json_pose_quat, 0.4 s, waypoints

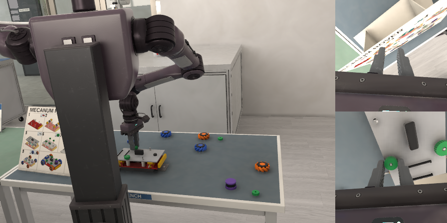R 336 -37 878, 0 0 -100, -89 45 0, 24. L 373 274 1132, 0 0 -100, -84 -54 0, 22. Base. Camera -988 -320 1482, 94 8 -32, 6 -99 -9
{"right": {"position": [0.336, -0.037, 0.878], "rotation": [0.003, -0.525, 0.851, 0.001], "gripper": 0.024}, "left": {"position": [0.373, 0.274, 1.132], "rotation": [0.000, -0.877, 0.480, -0.001], "gripper": 0.022}, "base": [0.000, 0.000, 0.000]}

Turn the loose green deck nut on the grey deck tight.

{"right": {"position": [0.336, -0.041, 0.875], "rotation": [-0.003, -0.219, 0.976, 0.001], "gripper": 0.000}, "left": {"rotation": [0.001, -0.877, 0.480, 0.000]}}
